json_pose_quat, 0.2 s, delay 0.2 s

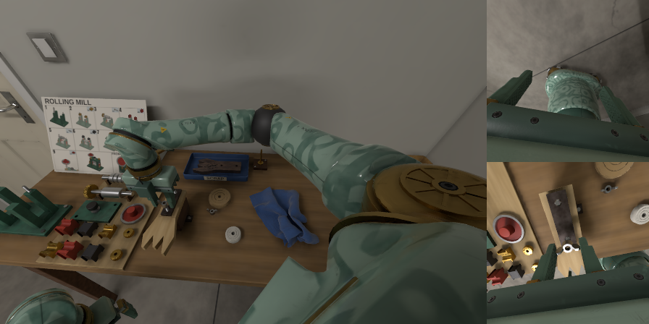R 494 -126 955, 0 -1 -100, -77 -64 1, 37. L 391 128 779, 0 0 -100, 0 -100 0, 110. Base. Head -46 42. Camera 127 -60 1374, 52 -53 -67, -72 -70 0
{"right": {"position": [0.494, -0.126, 0.955], "rotation": [0.004, 0.905, -0.426, 0.001], "gripper": 0.037}, "left": {"position": [0.391, 0.128, 0.779], "rotation": [0.000, -1.000, 0.000, 0.001], "gripper": 0.110}, "base": [0.000, 0.000, 0.000], "head": [-0.801, 0.731]}

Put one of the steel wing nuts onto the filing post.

{"right": {"position": [0.494, -0.126, 0.945], "rotation": [0.000, 0.905, -0.426, 0.002], "gripper": 0.027}}
